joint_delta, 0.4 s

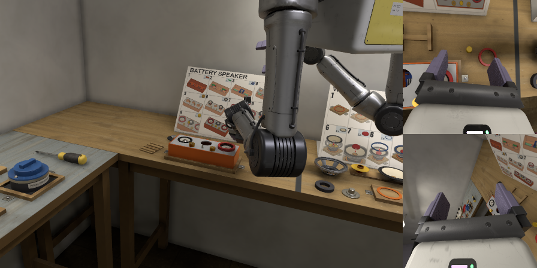R joints -8 11 -23 137 12 -47 -124, 410 -71 362, 83 52 -21, 12 -54 -83, 94. L joints -19 9 -23 111 31 -52 136, 313 36 103, 39 -63 -67, -85 -53 0, 82. Torso joints 551. Base. Camera -474 742 519, 78 -50 -37, -52 -85 7

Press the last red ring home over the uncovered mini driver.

L520472411414501537433500 B500500500
